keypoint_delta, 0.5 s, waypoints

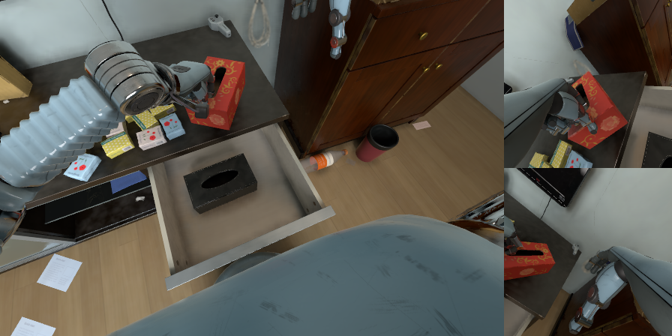R 123 232 400, 0 100 0, -39 0 92, 108, tips 16 23 126, 25 155 127, 7 155 127, -11 156 122, -28 156 103. L -113 387 356, -1 100 -7, -24 -7 -97, 3, tips 17 -69 126, 16 -109 128, 7 -69 78, -10 -65 58, -22 -62 51. Camera 1088, 0 91 43, 100 0 0

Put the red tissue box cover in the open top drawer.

R500500500500500500500500500 L535516350488502513503500495t499493499i502509499m500501497r500500500l501500500
